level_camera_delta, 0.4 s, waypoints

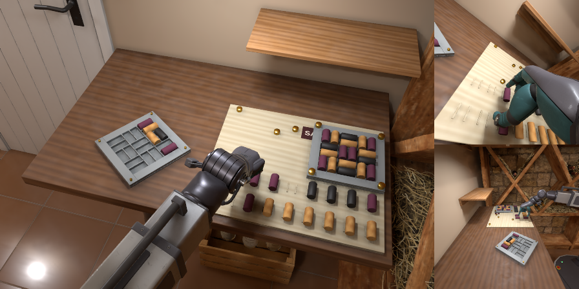R 50 793 582, 1 100 9, 45 -8 89, 38, tips 15 8 122, 16 86 123, 6 36 87, -8 31 78, -18 32 70. Base. Camera 1725, 0 75 66, 100 0 0

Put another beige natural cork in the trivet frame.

R572511446503478497501t500500500i500500501m500500500r500500499l500500501 B500500500
